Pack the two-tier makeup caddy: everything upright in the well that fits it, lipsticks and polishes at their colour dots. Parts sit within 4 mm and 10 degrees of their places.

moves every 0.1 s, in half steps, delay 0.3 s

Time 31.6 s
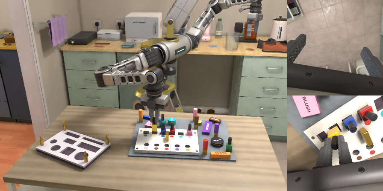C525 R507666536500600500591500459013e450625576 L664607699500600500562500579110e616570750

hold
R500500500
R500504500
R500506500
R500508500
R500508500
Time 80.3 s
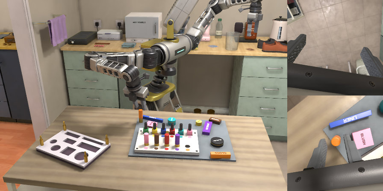C525 R492665570518594530586500449034e432615605 L664607699500600500562500579110e616571750

R500514500
hold
hold
R500500500500500500480
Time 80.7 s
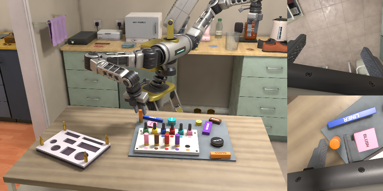C525 R492671570518594531586501449034e432615605 L664607699500600500562500579110e616571750

hold
hold
hold
R500498500
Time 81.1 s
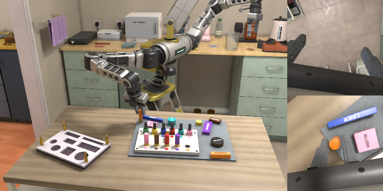C525 R492671570518594530586500449019e432615605 L664607699500600500562500579110e616571750

R500484500500500500495
R501466497500502500500
R506440490500506500500e501506493
R517422481500508500500e507502477
R534432459500510500500e520494448
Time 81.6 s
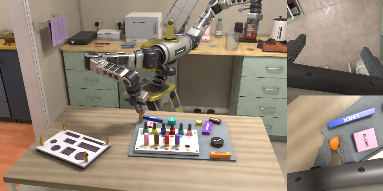C525 R492669569518594530586500449018e432614605 L664607699500600500562500579110e616571750

R551454440500514500500e533500425
R562472426502514499500
R565482418500514500500
R567488417500516500500
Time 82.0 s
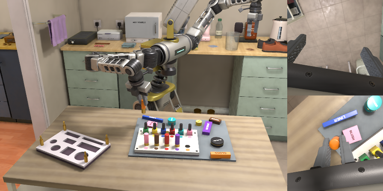C525 R497655563520594529582500443018e435614599 L664607699500600500562500579110e616571750

R569490416497516499500
R569490416497516499500
R568488414498516501500
R568488414498516501500
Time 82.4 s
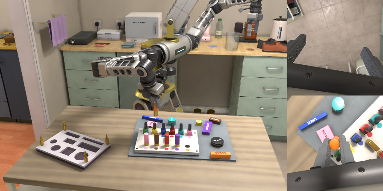C525 R512650545523593527575501434018e446615580 L664607699500600500562500579110e616570750

R569488416497514499500
R565490418497514499500
R560496422498516501500
R550524434498516501500
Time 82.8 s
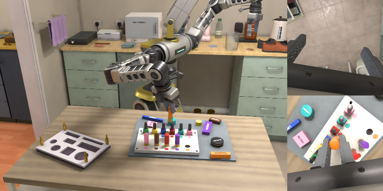C525 R527648527526593524567501425018e463618565 L664607699500600500562500579110e616570750

R538552451498516501500
R522572467497514499500
R511578481497512499500
R503562492500508500500
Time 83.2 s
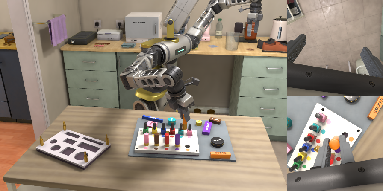C525 R539650512529593521558501418018e482620556 L664607699500600500562500579110e616570750

R501538497500504500500
R499516498
R498504501
R498500501
